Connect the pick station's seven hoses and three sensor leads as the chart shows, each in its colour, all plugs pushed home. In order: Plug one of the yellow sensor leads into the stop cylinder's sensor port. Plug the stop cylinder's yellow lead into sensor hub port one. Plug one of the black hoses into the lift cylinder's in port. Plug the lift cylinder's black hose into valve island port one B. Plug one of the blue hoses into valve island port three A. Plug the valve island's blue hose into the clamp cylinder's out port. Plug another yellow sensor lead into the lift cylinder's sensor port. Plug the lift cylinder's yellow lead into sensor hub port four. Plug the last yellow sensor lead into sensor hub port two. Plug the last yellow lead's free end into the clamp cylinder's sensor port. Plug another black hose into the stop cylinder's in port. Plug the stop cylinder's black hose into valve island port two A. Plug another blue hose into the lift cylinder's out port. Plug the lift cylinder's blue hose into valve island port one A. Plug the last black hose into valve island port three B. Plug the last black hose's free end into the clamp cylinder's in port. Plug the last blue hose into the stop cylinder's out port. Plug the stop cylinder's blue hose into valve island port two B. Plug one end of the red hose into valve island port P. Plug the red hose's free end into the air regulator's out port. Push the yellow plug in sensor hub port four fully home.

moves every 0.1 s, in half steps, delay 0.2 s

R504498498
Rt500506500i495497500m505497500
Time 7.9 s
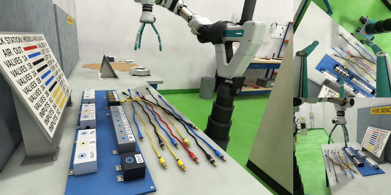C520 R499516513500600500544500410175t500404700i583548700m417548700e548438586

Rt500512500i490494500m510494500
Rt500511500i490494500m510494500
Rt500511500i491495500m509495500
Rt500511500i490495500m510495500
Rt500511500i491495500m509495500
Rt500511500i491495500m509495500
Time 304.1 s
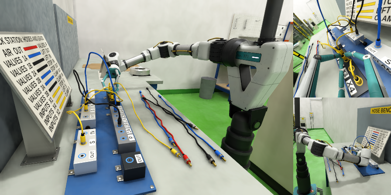C520 R459570451513546412442575531007t500493698i512508700m491502699e535518540

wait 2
R502498498504500500500t500510496i481485491m516502495
R502498496508502502500m517502495
R500498496512502503500i481484490
R500498496514500503500t500512495i478483489m519501494
Rt500514495i476482488m522501493
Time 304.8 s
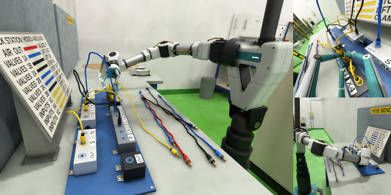C520 R459570451512548413442574533007t500493698i512507700m492502698e535517541

Rt500516493i474480486m525500491
hold
Ri476481488m524501492
Rt500515494
hold
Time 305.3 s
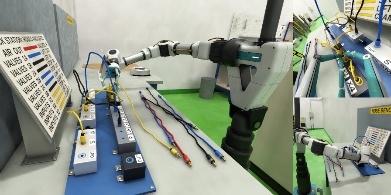C520 R459570451512552416442572537006t500493698i512507699m492501698e535516540

hold
R500504498t501516493i470477483m527501490
R500506498t501518493i468475482m528500490
R500510498i470476482m529500489
R500512500i472477484m529501490
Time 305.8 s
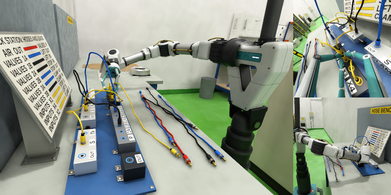C520 R459570451512552416442572537006t500493698i512506699m492501698e535516540

R500514500
R500516500i471478484m528503490
hold
hold
Rt501520492m526504491
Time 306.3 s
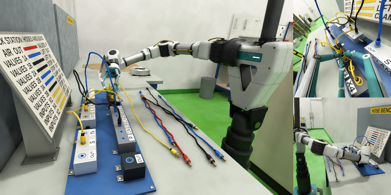C520 R459571451512552415441572536007t500492698i513505699m493500698e535516540

hold
hold
R498516498
R498520500t501520492i470479483m525505492
R498522500
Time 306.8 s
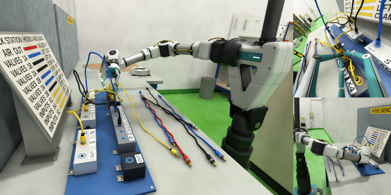C520 R459571451512552415441572536007t500491698i514504699m493500698e535516540

R498522500
R498518498t501520492i467482483m521508494
hold
Rt501520492i466483483m520509495
Rt501520492m520509496
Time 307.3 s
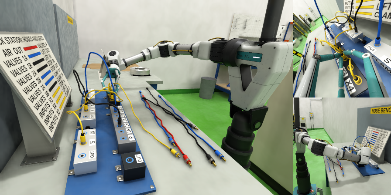C520 R459572451512552415441572536007t500491698i516501699m495498696e534517540

Rt500522491i466488485m523492489
hold
R500516498504502500500
R502516498506502500500i467488486m523495491
R502516498508500500500
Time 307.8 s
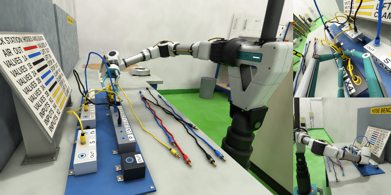C520 R458572451512552415441572536008t500490698i516501699m495496695e534517540

R502518498510500501500
hold
Ri466489486m523494490
R504518498
R504518498504500500500
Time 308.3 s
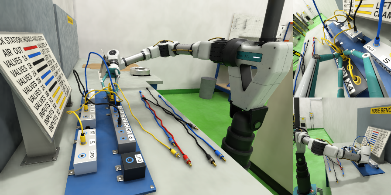C520 R458572451511555417441571539009t500490698i516501699m496495695e534516540

hold
R502518498
hold
R502518498t500522492i468490487m521495492
R504518498506500498500
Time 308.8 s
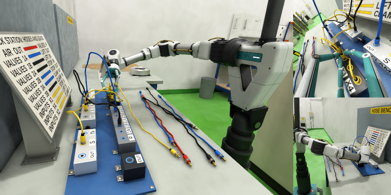C520 R458572451511555417441570539009t500490698i516501699m496495695e535516540

R504516498t500521492i469491488m520496492
hold
R504516498t500520492i470492488m519497493
R504516498504500500500
hold
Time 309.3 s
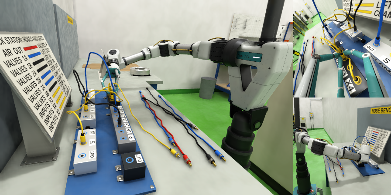C520 R459573451511556418441570540009t500489699i516500699m496495695e534516540

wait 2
R504518500t500523491i467490487m521495491
R504520500i466490486m522494490
R506522500
R506524500
hold
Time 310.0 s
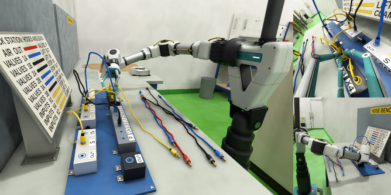C520 R459573451510557418440569540009t500489699i516500699m496495695e535516540

hold
hold
hold
R504522502
R504524502
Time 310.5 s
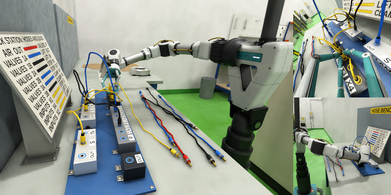C520 R459573451510556418440569540010t500489699i517499699m496494695e535516540

hold
R502526502
hold
hold
hold
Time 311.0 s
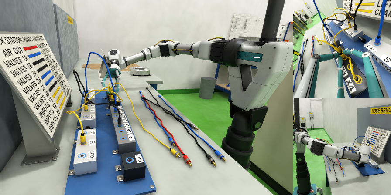C520 R459573451510556418440569540010t500489699i517498699m496494695e535516540

hold
hold
Rm522495491
hold
hold
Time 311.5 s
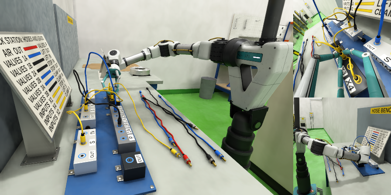C520 R459574451510556418440569540010t500489699i517497698m496494695e535516540

R502514500
R502506500
R502496502
R502490502i467493487
R502486502e500488500
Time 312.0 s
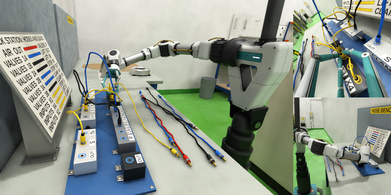C520 R459574451511557418440569541009t500490699i515497698m496495695e535516540

R502482502t500522491i467491486
R502480502i468489486
R502476502
R502474504i469486485m524491489
R502470504t500518492i469484485
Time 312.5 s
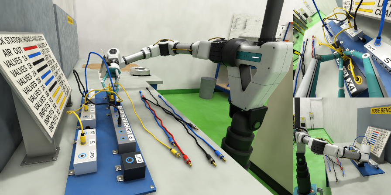C520 R459573451511558419441569541005t500493698i514501699m495499696e535514540

R500466504i470481484
R500460504i470479483m525489488
R500456506t500519492i472480484
R500460506i474495489m525487488
R498456502
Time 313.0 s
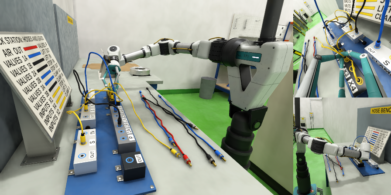C520 R459568451511558419441569541000t500496697i507494696m496502697e535513541

R500444500t500498503i497508503m498499503
R500434500t500498503m495500502
R502428500t500500502i495504501
R502430500t500504500i492499499m498500500
R502434498t500505500
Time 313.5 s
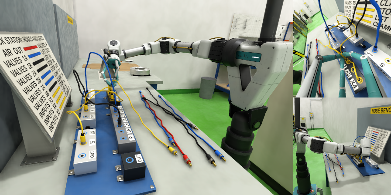C520 R459559451511558419441569541001t500496699i508504701m493505699e536511541

R504444498i493494498
R504460498t500505498i492492496m505496498
R504480498t500515493i481486490m516490493
R502492498t500523489i471480484m526485487
Rt500525488i468478481m529483485
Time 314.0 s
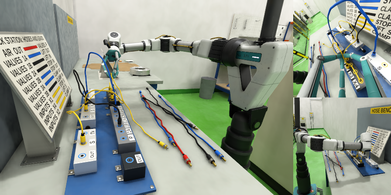C520 R459548452511558419441569541000t500498700i505506701m492504699e536508542

hold
hold
Ri470478482
R504496498
hold
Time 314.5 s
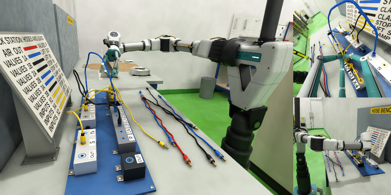C520 R459548452511558419441569541000t500499699i503506700m495504698e536508541

hold
hold
R506486500
R508476504
R513462511
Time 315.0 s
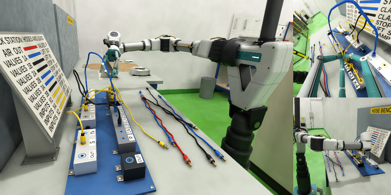C520 R459548452511558419441569541000t500499699i503506700m495504698e536508541

R521458517e515486513
R533468524
R543480528
R550494531
R552500531
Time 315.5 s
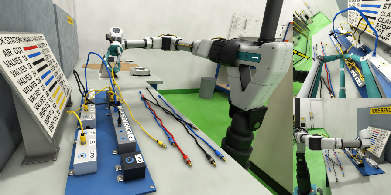C520 R462542455510558419441569541000t500499699i503506700m495504698e539506544

R552504531
R552504531
R552502533
R552502533
R552502533
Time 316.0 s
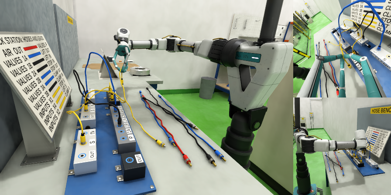C520 R472542461510558419441569541000t500499699i503506700m495504698e548508550

R552504531
R549504529
R545502526
R537502522
R531500518
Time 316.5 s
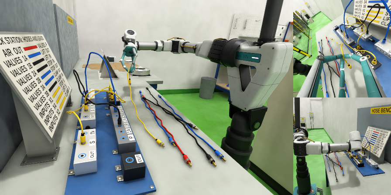C520 R482543467510558419441569541000t500499699i503506700m495504698e558511556

R521500511
hold
hold
hold
hold
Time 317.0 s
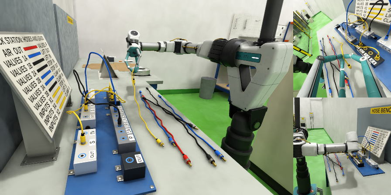C520 R486544471511558419441569541000t500499699i503506700m495504698e564512558

hold
R502508498
R500522500
R498538500
R496548502
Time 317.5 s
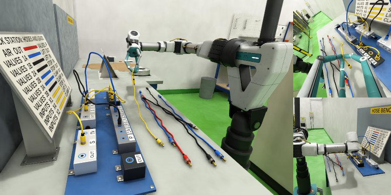C520 R486545471511558419441569541000t500499699i503506700m495504698e564512558

R496556502
R494558504
R494560504
R494560502502500500500
R498558494508500502500
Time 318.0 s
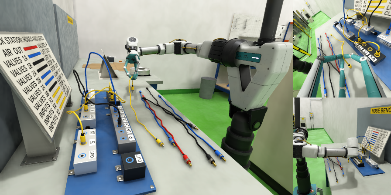C520 R485555471511557419441569541000t500499699i503506700m495504698e563513558

R503554484514502503500
R510546470524502505500
R514540461534502506500
R515536453540502506500
R515534451544500508500
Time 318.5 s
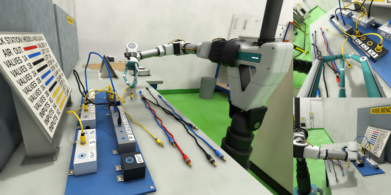C520 R485567469510564424440565547000t500499699i502506700m495504698e562514557

R515532451546500508500e459480482
R517528453546500508500
R516526455546502508500
R514528457546502508500
R512526459542502508500
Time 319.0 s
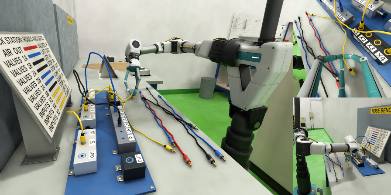C520 R487576461506584446438545564000t500499699i501507700m494502698e555511554

R510522462538502508500
R510518470530502506500
R509514476524500503500t500523489m527485486
Rt500513493i483484489m518490491
R506502492t500494498i502495496m501500498
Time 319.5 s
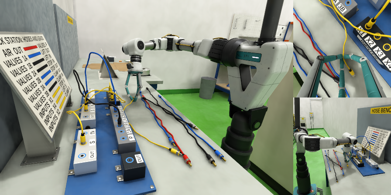C520 R488582456502595470437524574000t500499699i501507700m494503698e544506547

Rt500481500i516503499m489507501
R504498498t500481501i517506500m488509501
Rt500488502m490507502
Ri504502501
hold
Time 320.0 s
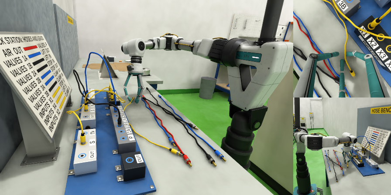C520 R489583455502597474437521575022t500481699i514508699m485508699e540505545

R502496498
R502492498
R502484498504500502500
R504468494516500503500
R505456490528502505500e464460466
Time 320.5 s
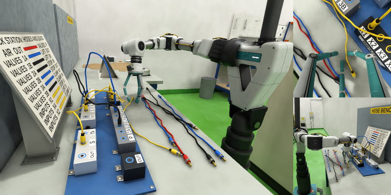C520 R489583455502597474437521575030t500478700i518511700m482511700e540505545

R505460488528502505500
R502474492
hold
hold
hold
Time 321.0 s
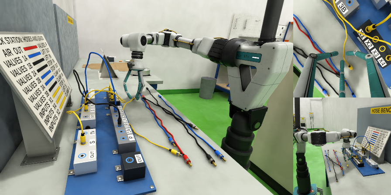C520 R489577454499599488437509577030t500478700i518511700m482511700e535499540

hold
hold
hold
hold
R494478500502500500500t500504500i498499500m502499500
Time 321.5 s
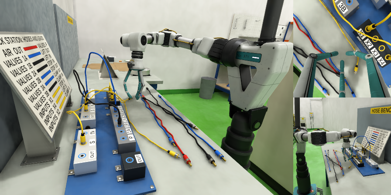C520 R489577454499599488437508577030t500478700i518511700m482511700e535499539

R486458501506500500500t500506500i496497500m505497500
R478436503508500498500t500506500i496497500
R474424505510500499500t500506500i495497500m505497500
R470416504512500499500t500506500i495498500m505497500
R468414504514500499500t500506500i495498500m505497500
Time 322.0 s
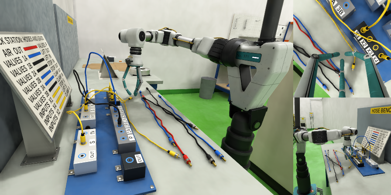C520 R486571455499600491437507578018t500485700i514508700m486508700e534497538

R462416502512500499500t500502500i499500500m501499500
R454424500510500499500t500507497i492495497m508495497e478458461
R440442497508500500500t500501500i498498500m502499500e472466454
R426460492e471472452
R419476488t500498501
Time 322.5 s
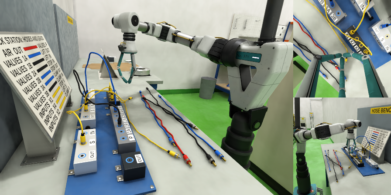C520 R478555457501600498437502578001t500494698i506504698m494503698e529490531

R415486483
R417498484
R421512484
R435536484
R453558487
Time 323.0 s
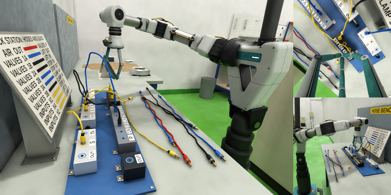C520 R462551455501600500437501578004t500492700i508504700m493504700e522486521

R470576490
R484582495
R492578498
R498566498
R502550498
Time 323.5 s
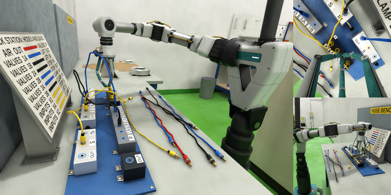C520 R453564453500600500437500578004t500492700i508504700m493504700e517491515

R506536498e496512500
R516522503
R526510505
R536502508
R542498508m499500500
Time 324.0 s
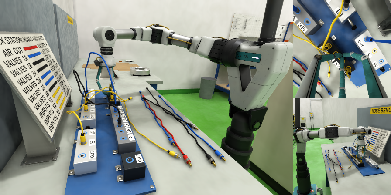C520 R453574453500600500437500578004t500492700i508504700m493504700e517494515

R542498510
R542498510
R542498510
R542498508m499499500
R542500504
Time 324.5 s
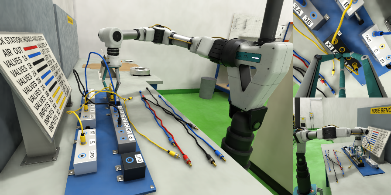C520 R461574455500600500437500578004t500492700i508504700m493504699e520495521

R542500502
R542502500
R542502498
R542504498
R542504498m498500501
